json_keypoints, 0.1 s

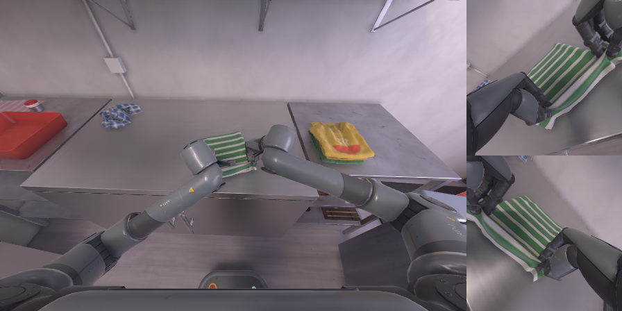R 538 -76 56, -2 -1 -100, 92 39 -3, 0, tips 16 37 123, 24 53 126, 6 54 125, -13 49 122. L 495 88 54, -1 1 -100, -99 -11 1, 0, tips 16 -34 124, 24 -50 125, 6 -51 125, -13 -47 121. Base. Head 0 49. Camera 128 0 553, 66 0 -75, 0 -100 0
{"right": {"points": [541.1, -75.4, 175.8, 529.0, -80.3, 56.1, 547.4, -72.4, 55.6], "thumb": [16.4, 36.6, 123.4], "index": [24.0, 52.8, 125.5], "middle": [5.6, 53.6, 124.7], "ring": [-12.7, 48.7, 121.6]}, "left": {"points": [496.8, 86.6, 174.4, 485.1, 86.9, 54.5, 504.9, 89.2, 54.3], "thumb": [16.3, -34.1, 123.9], "index": [23.7, -50.0, 124.8], "middle": [5.6, -50.8, 125.0], "ring": [-12.6, -47.5, 120.8]}, "base": [0.0, 0.0, 0.000], "head": [0.000, 0.849]}

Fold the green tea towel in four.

{"right": {"points": [541.4, -75.8, 175.7, 529.4, -80.7, 56.0, 547.8, -72.9, 55.5], "thumb": [21.4, 71.5, 106.3], "index": [21.8, 30.4, 114.9], "middle": [5.6, 42.7, 119.4], "ring": [-13.1, 47.9, 121.2]}, "left": {"points": [496.7, 87.1, 174.1, 485.0, 87.3, 54.2, 504.8, 89.6, 53.9], "thumb": [21.3, -71.9, 105.9], "index": [21.7, -27.6, 113.6], "middle": [5.6, -38.8, 118.8], "ring": [-12.6, -48.1, 120.9]}, "base": [-0.1, 0.0, 0.000], "head": [-0.002, 0.849]}
